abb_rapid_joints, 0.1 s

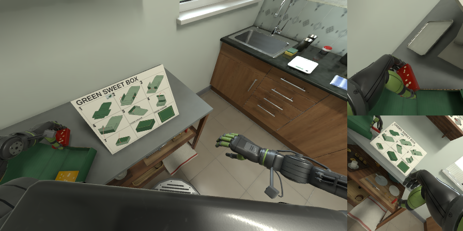R joints -44 86 -3 134 10 2 40, 291 -193 916, 25 34 -91, 51 75 42, 44, tips 15 17 124, 21 77 125, 4 76 125, -12 77 122, -28 79 109. L joints -49 44 49 120 46 -56 22, 289 541 918, 9 4 -100, -90 -43 -10, 85, tips 16 8 124, 21 -94 127, 4 -90 126, -13 -91 122, -27 -89 109. Torso joints 477. Base. Head 5 55. Camera 91 7 1435, 57 5 -82, 9 -100 0
T_ROB_R: MoveAbsJ [-43.7,86.2,-3.4,134.0,9.9,2.2,39.6], vmax, fine, tool0;
T_ROB_R: g_MoveTo 44.5;
T_ROB_R: Set_thumb [15.0,17.0,124.0];
T_ROB_R: Set_index [20.9,76.6,125.5];
T_ROB_R: Set_middle [3.8,76.3,125.2];
T_ROB_R: Set_ring [-12.3,77.3,121.7];
T_ROB_R: Set_little [-27.8,79.2,109.3];
T_ROB_L: MoveAbsJ [-49.1,43.8,48.9,120.5,45.6,-55.9,22.4], vmax, fine, tool0;
T_ROB_L: g_MoveTo 85.2;
T_ROB_L: Set_thumb [15.6,8.2,124.0];
T_ROB_L: Set_index [20.7,-93.9,127.5];
T_ROB_L: Set_middle [4.3,-90.2,125.6];
T_ROB_L: Set_ring [-12.7,-91.1,121.7];
T_ROB_L: Set_little [-27.0,-89.0,109.2];
Set_torso [476.8];
Set_base [0.0,0.0,0.0];
Set_head [5.0,55.0];

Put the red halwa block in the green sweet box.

T_ROB_R: g_MoveTo 44.9;
T_ROB_R: Set_thumb [14.9,17.1,124.0];
T_ROB_R: Set_middle [3.8,76.5,125.3];
T_ROB_R: Set_ring [-12.4,76.8,121.7];
T_ROB_R: Set_little [-27.6,79.0,109.0];
T_ROB_L: MoveAbsJ [-47.9,38.9,48.7,126.0,36.5,-63.0,32.1], vmax, fine, tool0;
T_ROB_L: g_MoveTo 70.6;
T_ROB_L: Set_thumb [15.6,-2.2,126.2];
T_ROB_L: Set_index [20.8,-92.9,126.3];
T_ROB_L: Set_middle [4.0,-85.2,125.3];
T_ROB_L: Set_ring [-12.7,-90.7,121.7];
T_ROB_L: Set_little [-27.6,-91.6,108.0];
